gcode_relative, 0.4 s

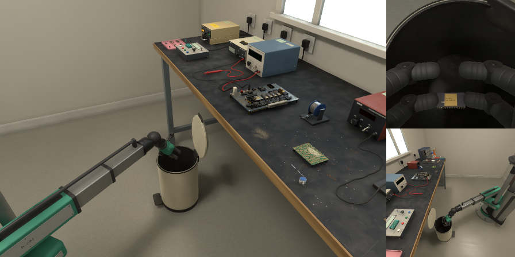R 266 940 376, 14 55 -82, 97 -24 0, 17, tips 18 -17 129, 18 16 128, -18 21 129, -18 -21 129. Camera 883 -155 1429, -33 75 -57, 92 39 -3

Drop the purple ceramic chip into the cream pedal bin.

G91 G1 X0.2 Y0.5 Z-9.4 A0.7 B-0.2 C0.0 S16.7
